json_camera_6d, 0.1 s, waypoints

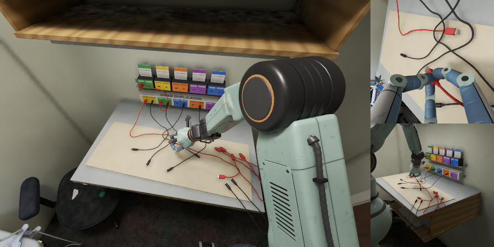R -58 92 756, -60 28 75, 69 66 30, 5, tips 0 -5 141, 12 2 145, -13 3 145. Base. Head 8 50. Camera 1555, 0 -64 -77
{"arm": {"position": [-0.058, 0.092, 0.756], "rotation": [0.413, -0.693, 0.591, 0.686, 0.663, 0.298], "gripper": 0.005, "thumb": [0.000, -0.005, 0.141], "index": [0.012, 0.002, 0.145], "middle": [-0.013, 0.003, 0.145]}, "base": [0.000, 0.000, 0.000], "head": [0.141, 0.871]}

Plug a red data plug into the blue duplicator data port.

{"arm": {"position": [-0.061, 0.048, 0.784], "rotation": [0.636, -0.610, 0.472, 0.640, 0.759, 0.118], "gripper": 0.015, "thumb": [0.000, 0.004, 0.136], "index": [-0.020, -0.007, 0.121], "middle": [0.019, -0.006, 0.122]}, "base": [0.000, 0.000, 0.000], "head": [0.135, 0.875]}
